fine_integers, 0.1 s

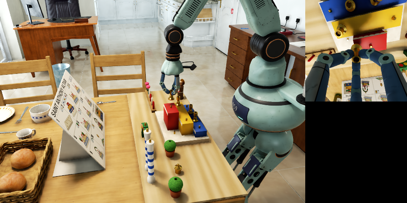R 385 -43 187, 2 0 -100, 68 73 1, 12, tips 0 -13 146, 12 7 146, -13 8 146. Base. Camera 636 922 663, -15 -87 -47, -98 18 -2
38476,-4277,18657,11427,29094,22,1240,0,-1346,14622,1238,727,14601,-1272,754,14597,0,0,0

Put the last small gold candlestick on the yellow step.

36579,693,19168,12216,28862,84,46,0,-619,14287,227,67,14012,-323,210,14095,-2,2,0
